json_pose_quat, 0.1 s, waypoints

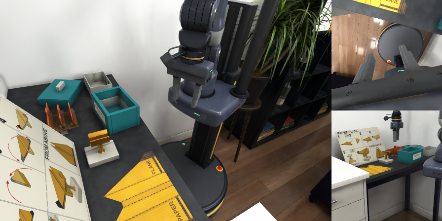R 367 138 242, 0 0 -100, 20 -98 0, 50. Base. Camera 768 398 541, -63 -51 -59, -67 74 8
{"arm": {"position": [0.367, 0.138, 0.242], "rotation": [0.002, -0.995, -0.100, 0.001], "gripper": 0.050}, "base": [0.000, 0.000, 0.000]}

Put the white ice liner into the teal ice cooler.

{"arm": {"position": [0.351, 0.043, 0.219], "rotation": [-0.003, -0.982, -0.189, -0.001], "gripper": 0.022}}
